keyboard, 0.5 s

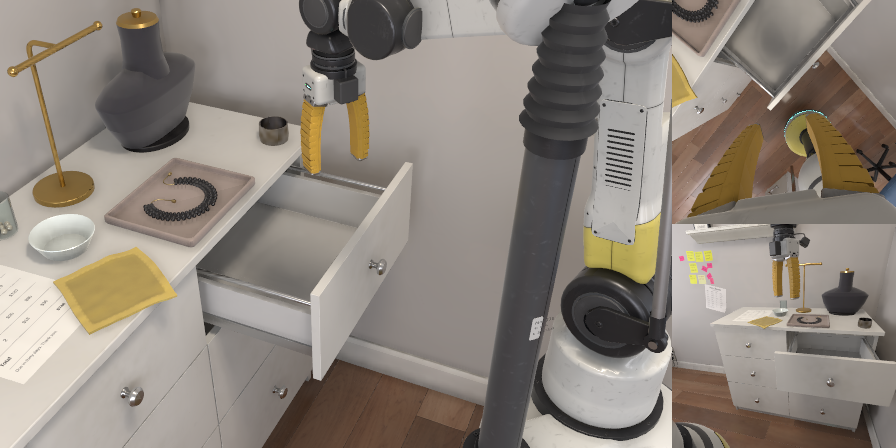R -3 647 1071, 1 100 0, 87 -1 49, 66. Camera 1680, 0 58 81, 100 1 0

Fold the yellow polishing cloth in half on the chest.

> a113 f24 s12 q4 x16
